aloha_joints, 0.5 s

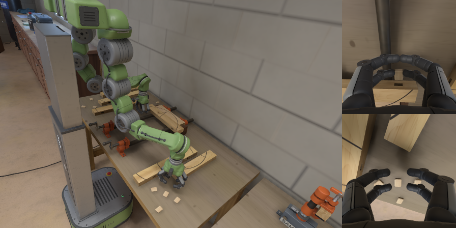R joints 75 0 13 90 134 130 121, 183 -564 43, 0 1 -100, 47 -88 0, 32, tips 18 -24 131, 18 24 130, -18 24 130, -18 -24 131. L joints -30 -16 35 87 132 132 72, 379 25 67, 0 0 -100, -1 100 0, 0, tips 18 8 130, 18 -5 130, -18 -16 131, -18 16 131. Torso joints 800. Base. Camera -280 -978 807, 59 62 -52, 77 -63 13
[-0.519, -0.286, 0.603, 1.510, 2.301, 2.305, 1.260, 0.00, 0.018, 0.008, 0.130, 0.018, -0.005, 0.130, -0.018, -0.016, 0.131, -0.018, 0.016, 0.131, 1.302, 0.009, 0.224, 1.563, 2.330, 2.261, 2.105, 0.25, 0.018, -0.024, 0.131, 0.018, 0.024, 0.130, -0.018, 0.024, 0.130, -0.018, -0.024, 0.131, 0.800, 0.000, 0.000, 0.000]

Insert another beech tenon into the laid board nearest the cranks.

[-0.518, -0.287, 0.603, 1.511, 2.301, 2.305, 1.260, 0.00, 0.018, 0.007, 0.129, 0.018, -0.003, 0.128, -0.018, -0.012, 0.129, -0.018, 0.012, 0.129, 1.345, 0.033, 0.206, 1.543, 2.344, 2.238, 2.209, 0.25, 0.018, -0.023, 0.130, 0.018, 0.024, 0.131, -0.018, 0.024, 0.131, -0.018, -0.024, 0.131, 0.800, 0.000, 0.000, 0.000]
